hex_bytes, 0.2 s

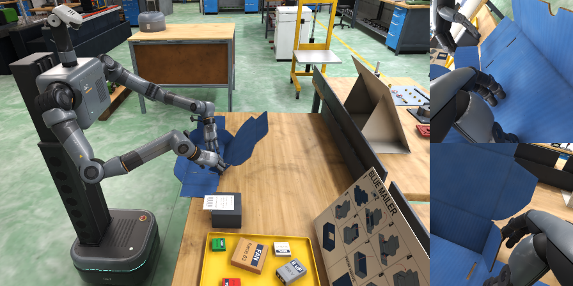R -41 768 1025, 5 92 40, 99 0 -12, 62, tips 16 7 124, 27 85 125, 6 86 125, -16 86 121. L -44 823 1240, 19 98 -2, -2 2 100, 57, tips 16 -10 123, 27 -85 124, 6 -83 125, -16 -84 121. Base. Camera 843, -2 53 85, 100 4 0

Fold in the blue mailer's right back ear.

9638438958008008005DC80080080080080080080080080080080080080080080080080080060580080080080180C808800800800800800800800800800
